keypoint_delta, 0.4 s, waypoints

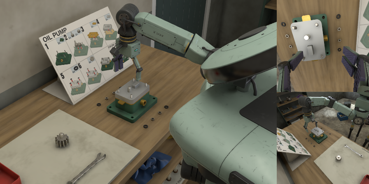R -34 712 1151, 0 100 2, -73 -1 68, 99. Base. Camera 848, 1 57 82, 100 -1 0

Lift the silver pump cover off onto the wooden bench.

R518513461511499505485500488 B500500500
